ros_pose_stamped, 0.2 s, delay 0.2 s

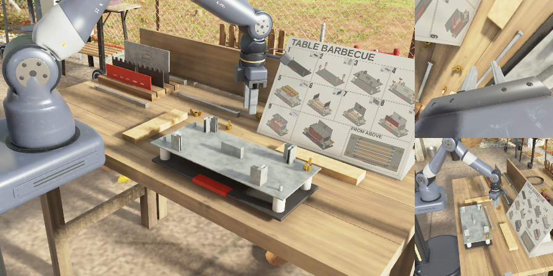R 524 -259 119, 0 0 -100, -63 -78 0, 34. Base. Camera -414 -871 582, 69 56 -45, 63 -77 2
pose: {position: {x: 0.5239, y: -0.2592, z: 0.1187}, orientation: {x: 0.942, y: -0.334, z: 0.000, w: 0.001}}
gripper: {position: 0.0340}
base: {forward: 0.0000, left: 0.0000, turn_left: 0.000}

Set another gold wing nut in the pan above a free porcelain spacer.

pose: {position: {x: 0.5494, y: -0.2061, z: 0.1011}, orientation: {x: 1.000, y: -0.022, z: -0.001, w: 0.002}}
